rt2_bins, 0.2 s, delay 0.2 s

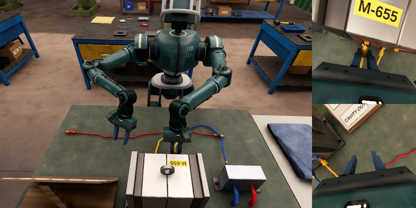R 561 -280 967, 39 -19 -90, -45 -89 -1, 45. L 643 -33 981, 38 0 -93, 1 -100 1, 18. Base. Camera 1055 -124 1639, -74 1 -67, -1 100 2

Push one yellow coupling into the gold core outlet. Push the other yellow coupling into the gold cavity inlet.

0 128 128 128 128 128 128 151 132 128 129 128 128 128 255 128 128 128
